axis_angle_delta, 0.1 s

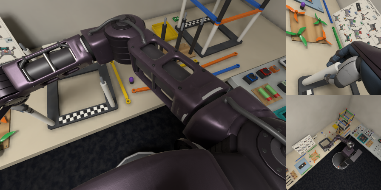R 419 242 918, 1 0 -100, 71 71 1, 12, tips 12 25 104, 20 49 105, 5 50 105, -9 36 47, -18 34 44. Base. Head -23 60. Camera 111 -27 1327, 45 -19 -87, -39 -92 0

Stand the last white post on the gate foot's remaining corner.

position: 0.0 -0.1 -0.4; rotation: -0.83 0.56 -0.08 0.2; gripper: 0.0; thumb: 0.0 0.4 -0.1; index: -0.1 -0.2 0.0; middle: 0.0 -0.2 0.0; ring: 0.0 0.0 0.0; little: 0.0 0.0 0.0
base: 0.0 0.0 0.0
